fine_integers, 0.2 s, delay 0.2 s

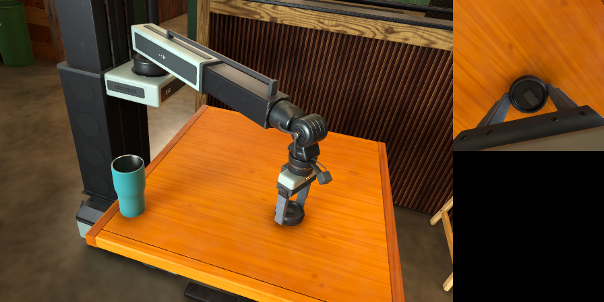R 710 -390 773, 0 -1 -100, -42 -91 0, 81. Camera 752 -1102 1415, -26 79 -56, 93 36 7
71049,-39034,77253,30630,-6788,66,8057

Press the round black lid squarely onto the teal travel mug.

70978,-39005,80740,30624,-6804,70,7107
